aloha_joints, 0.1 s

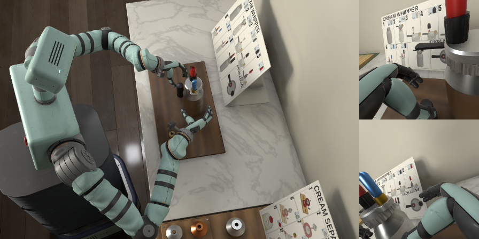R joints 35 58 -31 121 27 -32 134, 549 -122 168, 30 93 -24, 95 -30 0, 81, tips 13 -11 103, 17 89 104, 4 90 105. L joints 62 34 -42 115 65 -119 141, 551 49 134, 20 -41 -89, -90 -45 0, 50, tips 13 -9 105, 20 -72 105, 5 -70 105. Torso joints 183. Base. Camera 235 -810 1469, 16 45 -88, 92 -38 -3
[1.089, 0.602, -0.736, 2.009, 1.133, -2.070, 2.458, 0.62, 0.013, -0.009, 0.105, 0.020, -0.072, 0.105, 0.005, -0.070, 0.105, 0.610, 1.015, -0.549, 2.115, 0.469, -0.561, 2.333, 1.00, 0.013, -0.011, 0.103, 0.017, 0.089, 0.104, 0.004, 0.090, 0.105, 0.183, 0.000, 0.000, 0.000]

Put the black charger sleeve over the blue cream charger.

[1.235, 0.533, -0.809, 1.854, 1.419, -2.409, 2.545, 0.56, 0.013, -0.011, 0.105, 0.020, -0.071, 0.105, 0.005, -0.069, 0.105, 0.516, 0.824, -0.512, 2.019, 0.296, -0.420, 2.290, 1.00, 0.013, -0.011, 0.104, 0.017, 0.089, 0.105, 0.003, 0.089, 0.105, 0.184, 0.000, 0.000, 0.000]
